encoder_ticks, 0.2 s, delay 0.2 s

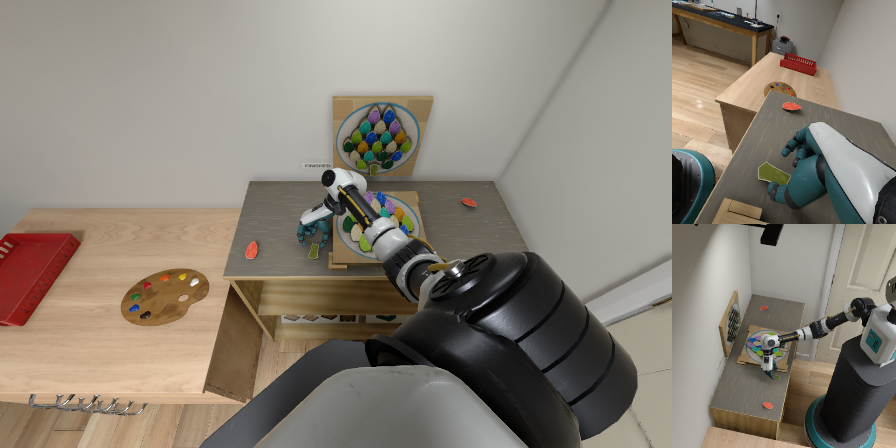R joints 21 26 70 65 -85 -45, 455 -298 47, -27 27 -93, 73 69 -1, 26, tips 15 18 124, 15 75 125, 7 43 74, -10 40 66, -21 39 59. Torso joints 451. Base. Head -40 52. Camera 50 -52 746, 47 -39 -79, -64 -77 0
2286,2345,2849,2792,1083,1535,26,15,18,124,15,75,125,7,43,74,-10,40,66,-21,39,59,451,0,0,2048,1592,2639

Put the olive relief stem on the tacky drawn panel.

2289,2340,2839,2788,1089,1527,26,15,18,124,15,76,125,7,43,74,-10,40,66,-21,39,59,451,0,0,2048,1593,2638
